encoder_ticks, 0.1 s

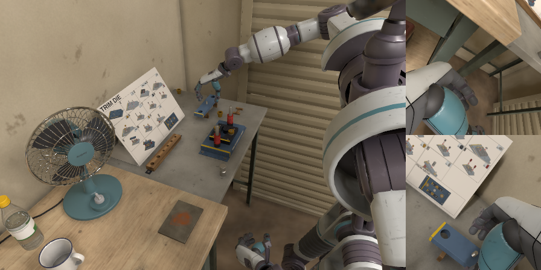R joints 64 87 -77 101 68 -32 25, 593 -589 959, 2 2 -100, 100 1 2, 66, tips 21 15 154, 34 101 155, 9 102 155. L joints -16 49 -39 125 36 -23 77, 221 25 778, -20 -90 -39, -87 -2 49, 40, tips 21 -27 153, 30 -88 155, 6 -88 154. Torso joints 559. Base. Camera 211 596 1695, 26 -74 -62, -95 -31 -4
2779,3036,1167,3196,2824,1686,2334,66,21,15,154,34,101,155,9,102,155,1868,2605,1608,3474,2452,1786,2928,40,21,-27,153,30,-88,155,6,-88,154,559,0,0,2048

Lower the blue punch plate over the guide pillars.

2771,3026,1171,3184,2725,1666,2470,66,21,15,154,34,101,155,9,102,155,1868,2605,1608,3474,2453,1787,2928,40,21,-27,153,30,-88,155,6,-88,154,559,0,0,2048
